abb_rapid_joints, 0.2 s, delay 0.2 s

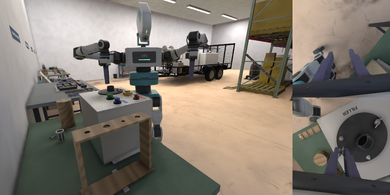R joints 112 72 -95 126 -76 99 -31, 343 -299 353, 1 -1 -100, 100 -6 1, 16. L joints 130 50 -122 97 -66 88 -69, 462 290 389, 0 0 -100, 95 -33 0, 47. Torso joints 397. Base. Camera 1362 -122 522, -95 10 -28, 11 99 -2
T_ROB_R: MoveAbsJ [111.9,71.9,-95.2,126.4,-75.7,98.6,-31.1], vmax, fine, tool0;
T_ROB_R: g_MoveTo 15.8;
T_ROB_L: MoveAbsJ [130.2,49.9,-121.9,97.2,-65.6,87.8,-69.4], vmax, fine, tool0;
T_ROB_L: g_MoveTo 46.6;
Set_torso [397.0];
Set_base [0.0,0.0,0.0];

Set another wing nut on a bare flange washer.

T_ROB_R: MoveAbsJ [111.8,68.1,-97.4,129.2,-76.1,94.5,-31.5], vmax, fine, tool0;
T_ROB_R: g_MoveTo 0.4;
T_ROB_L: MoveAbsJ [130.1,50.0,-122.0,97.3,-65.7,87.7,-69.4], vmax, fine, tool0;
Set_base [0.1,0.1,0.0];
